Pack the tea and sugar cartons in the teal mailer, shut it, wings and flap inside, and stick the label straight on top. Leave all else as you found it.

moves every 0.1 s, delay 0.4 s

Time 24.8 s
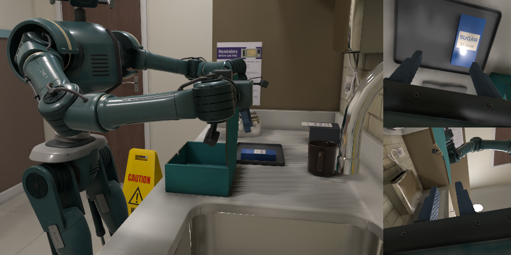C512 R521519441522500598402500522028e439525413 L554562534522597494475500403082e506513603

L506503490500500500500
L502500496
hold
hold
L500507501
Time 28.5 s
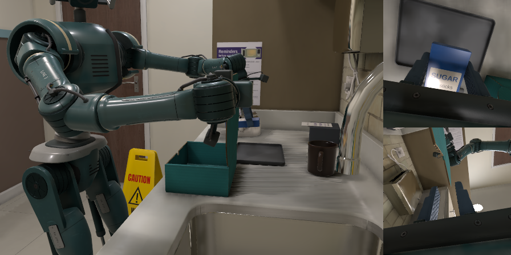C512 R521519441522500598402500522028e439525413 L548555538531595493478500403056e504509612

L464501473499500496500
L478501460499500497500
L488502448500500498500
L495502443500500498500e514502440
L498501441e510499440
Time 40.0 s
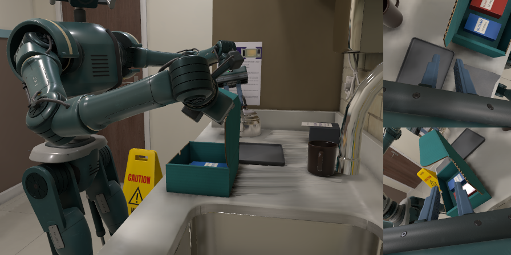C512 R511531431520546586585536461026e433527410 L536538524511584447402517506026e500504622

R503502495491499493500
R501501498
hold
hold
hold
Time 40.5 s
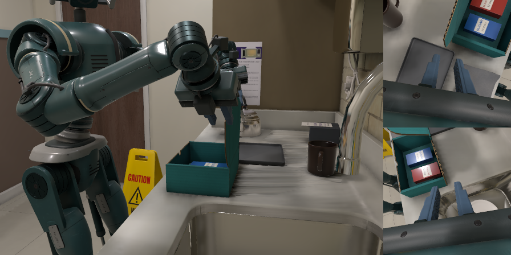C512 R515535424532570564592492463026e430524408 L536538524511584447402517506026e500504622

R501501504501499501500 L503500496500501502500
R503503508501498502500 L505501492501502505500
R504505514501497503500 L507503486502504508500
R504506518500496504500 L506504482503505509500
R503506522500495503500 L502504481502507507500
R501505522500494501474 L497504483501507504474
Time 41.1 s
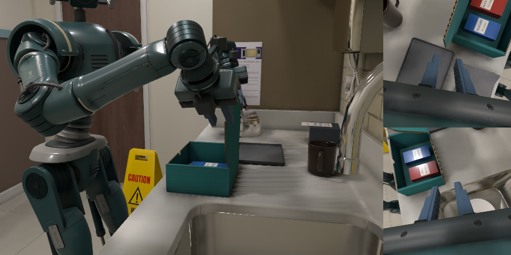C512 R516535425531570565593492463026e432524408 L537538523509584447401515507026e502504619

R499503519500499500500 L494503487500501501500
R497502516500506500500 L491501489500494500500
R494501511501519500500 L488500493500482500500
R491500508501530500500 L486500496499471500500
R490500509502536500500 L484500496498464500500
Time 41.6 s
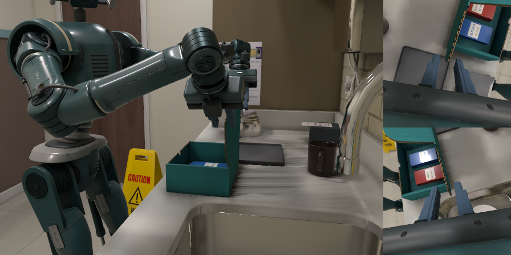C512 R517538435523571567596496471020e435526411 L538540515494586450402503517021e506505608

R491501510502538500500e458506491 L483500495499462501500
R492501511502540500500e466503494 L484500492499461501500
R493502512501539500500e480503498 L485500490499461501500
R495502513501539501500e496507502 L486500488499461501500
R497503513501538501500e514513509 L488500487499462501500
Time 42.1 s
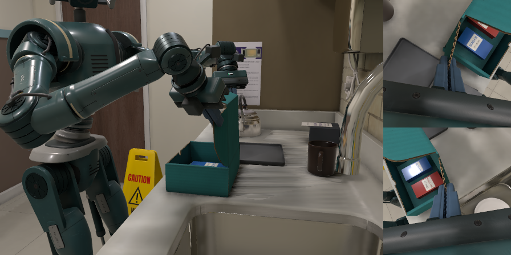C512 R513538440550570551573497432002e415530405 L531541513517586451404504474002e505503612

R499503513501537501500e528518516 L491500486499463500500
R500503512502533500534 L493500487499466500500
R501503512501525500500 L495500489499473500500
R501503512501513501500 L497500492499481501500
R499500511500498501500 L498499495500490501500
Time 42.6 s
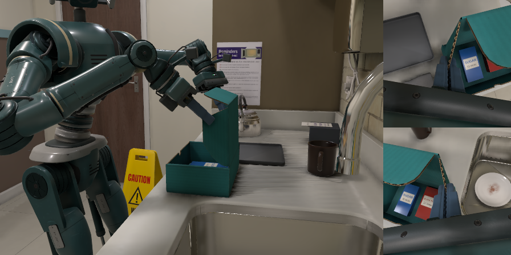C512 R510538447573568507511498401002e415535408 L524541508544585471444501417002e509500595

R497500509499484501500 L498499498500495500500
R495501506499472501500 L499500499
R492501504499465500500 L499501499500499499500
R490501503499461500500 L497501499499499497500
R488501502499460500500 L495502500499500495500
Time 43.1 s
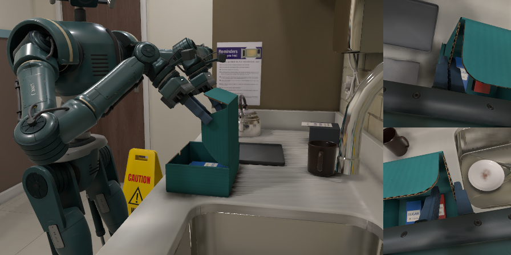C512 R510539452572568490487500401034e423539412 L522541504551585488477500403002e510500583

R486503501499460501500 L493504501498501492500
R484505500499462500500 L490507502497500489500
R481508501500466500500 L487510503497500484500e500499494
R479511502500472500500e498501500 L485513503496500480500e500492488
R479514503499479500500e493503501 L484515503496501478500e500487481
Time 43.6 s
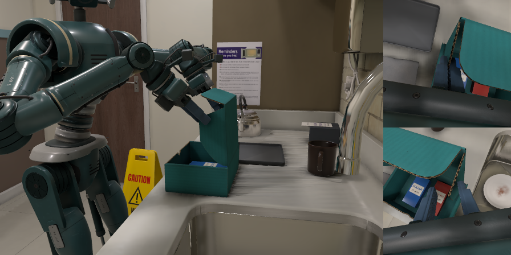C512 R505539454564569533549497413036e408529404 L521541504556582488479500402002e510501583

R481514504499485500500 L486515503496501480500e498487473
R485513503500491500500 L489512502497501484500e498492475
R491510502500494500500 L493509501498500489500e498498480
R496505502 L496504500499500495500e498498488
hold
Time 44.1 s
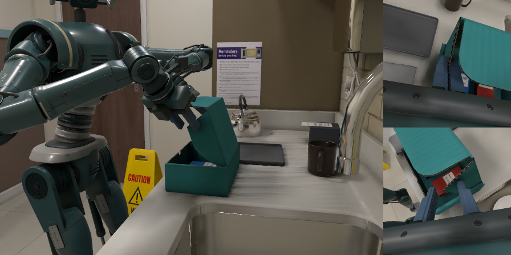C512 R496545454540570559584497446036e404529403 L514547505579559482479498402002e510498576

hold
hold
R499499498
R499497494500499501500
R501490489499497504500
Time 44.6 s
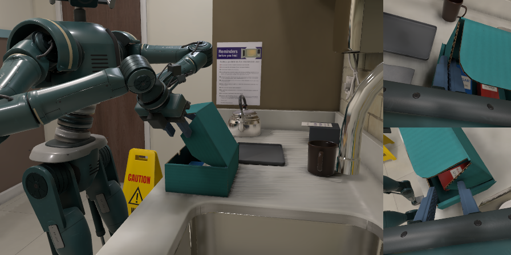C512 R492548455536570562588497453036e402529403 L512550506586547480479497402002e509497571

R503481489498494508534
R507472494497490512500 L501501500
R510468504497488514500 L501501500500500499500
R511472520497489514500
R511480535497490512500
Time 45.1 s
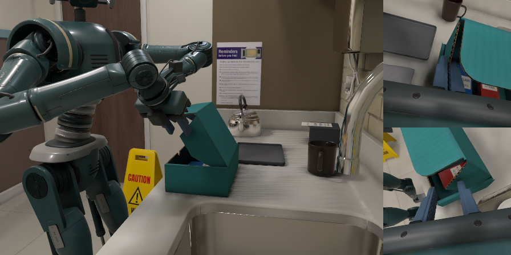C512 R493544451529573562590501456038e407528403 L512550506586548480479498402002e509497571

R511489546497492509500e545488516
R512496550498495506500e537490516
R511503546499498503500
R510508539 L501500500500500500534
R508509527500500500500
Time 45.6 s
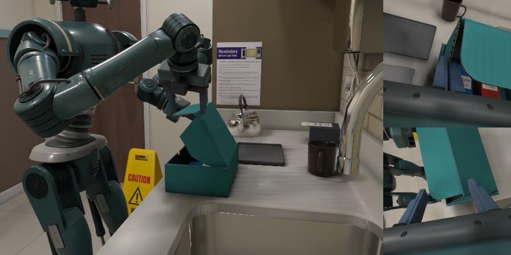C512 R498531463501579561594520473070e434523410 L512550506586547480478498402002e509497570

R505509516 L499501501501501502500e500490500
R502508509 L495502502503505509500e500479507
R500506505 L491504504506509516500
R499504503 L489505509510515522500
R499503502501500500503 L488506514512521525484
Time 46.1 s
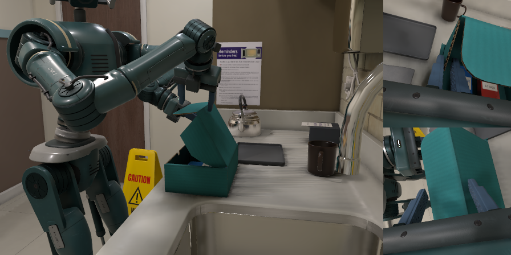C512 R503534481497580560594522475070e445523416 L512551506585548480478498403022e509496571

R499503503500500500500 L491503518513526525500
R498504504500500499500 L496501521513529522500
R497506506499499498500 L502499521513530518500
R496508507499500497506 L508498520513532515480
R495510509499500497500 L517500515511534511500
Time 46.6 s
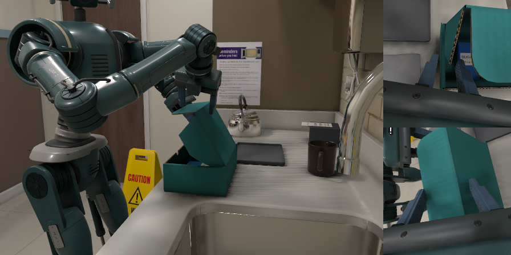C512 R503536482498580560594521475073e444524417 L507553512553579471449503414022e509485591

R495511510499500496500 L525505509507536507500
R495513511499500495500 L533510501503537503500
R496513512499500495503 L539513494498538500500
R496512511499500496500 L540516487491533499500
R497510509499499497500 L540517482485528500500
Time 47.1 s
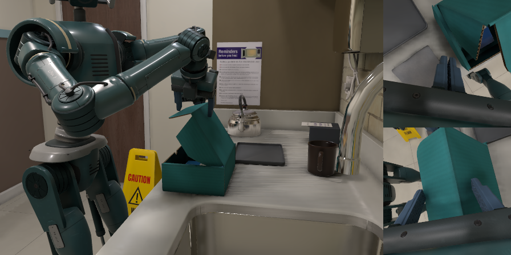C512 R501540486503581558596515475080e443527417 L513553520515594470410500456000e505482609

R498509507499500497500 L540519477479522501500
R499507506500500498500 L538519474474517501500
R499506505500500498500 L531520472475513501500
R499505504 L522519470480510501500
L508519469488506501500
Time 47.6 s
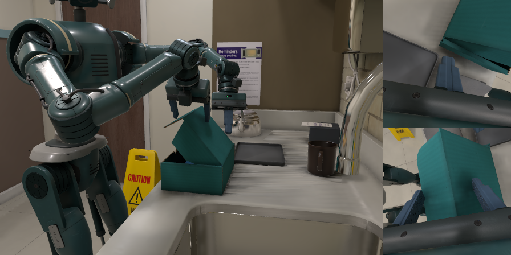C512 R499545491509582557597507475083e441530417 L533561512493586450401497510000e507498607

R500502501500500500500 L497518470494503500500
L493514475
L494510483
L496506492
L498502497
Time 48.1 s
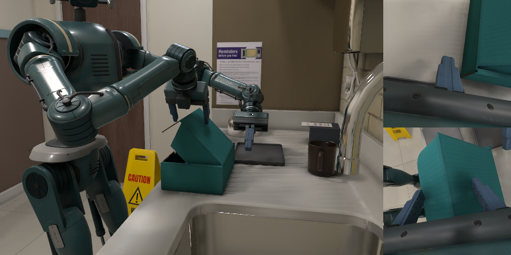C512 R499546493511582556597504475083e440531417 L542571498481567428403499525000e507518594

hold
hold
R499502501499500498489 L499500501
R498503502498500495500 L497500502
R496504504497499490500 L495501504
R496505505496499486496 L493501505
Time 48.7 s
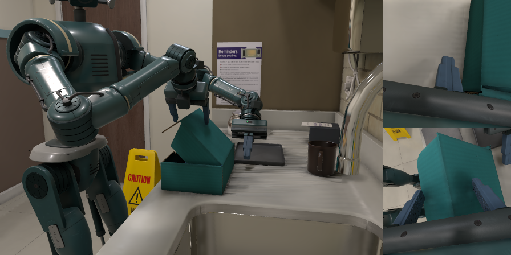C512 R499546493511582556597504474083e440531417 L541574493481567428403500525000e507519591

R496506505497500486500 L492501506
R498506503497500487500 L492501506e500496510
R500506502497500490500 L492501506
R502505501498500493490 L494500506
R503505499499500496490 L495501505
